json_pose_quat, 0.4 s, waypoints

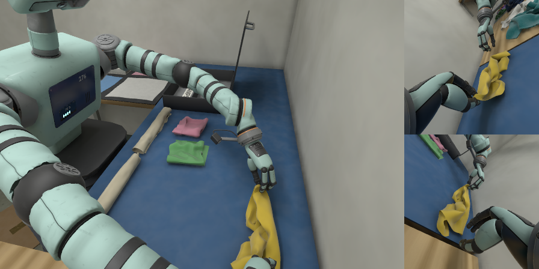R 714 -322 58, 24 20 -95, 29 92 26, 26, tips 13 20 105, 18 58 106, 3 59 105. L 703 -89 68, 18 -19 -97, -66 71 -26, 0, tips 13 -35 104, 18 -46 105, 3 -44 104. Base. Camera 662 -528 527, -21 79 -58, 97 25 0
{"right": {"position": [0.714, -0.322, 0.058], "rotation": [0.104, 0.164, 0.974, 0.118], "gripper": 0.026, "thumb": [0.013, 0.020, 0.105], "index": [0.018, 0.058, 0.106], "middle": [0.003, 0.059, 0.105]}, "left": {"position": [0.703, -0.089, 0.068], "rotation": [0.049, -0.364, 0.922, -0.121], "gripper": 0.000, "thumb": [0.013, -0.035, 0.104], "index": [0.018, -0.046, 0.105], "middle": [0.003, -0.044, 0.104]}, "base": [0.000, 0.000, 0.000]}

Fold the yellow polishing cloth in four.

{"right": {"position": [0.714, -0.323, 0.058]}, "left": {"position": [0.702, -0.084, 0.070], "rotation": [0.047, -0.366, 0.922, -0.120], "thumb": [0.014, -0.046, 0.100], "index": [0.017, -0.037, 0.101], "middle": [0.003, -0.043, 0.104]}}
